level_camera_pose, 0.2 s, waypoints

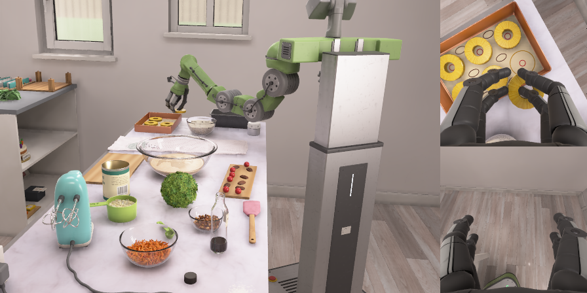R 613 369 2425, 0 71 71, 100 0 0, 126, tips 18 -74 147, 18 74 147, -18 74 147, -18 -74 147. L -218 522 2268, -30 93 23, 60 0 80, 9, tips 18 13 146, 18 -12 145, -18 -16 146, -18 16 146. Base. Camera 1519, 1 30 95, 100 -3 0
R653592856500571571600500500126t500500500i500500500m500500500r500500500 L446631817470593523560500580009t500500500i500500500m500500500r500500500 B500500500

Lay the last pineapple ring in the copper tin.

L444631818470593523560500580009m500503499r500496499
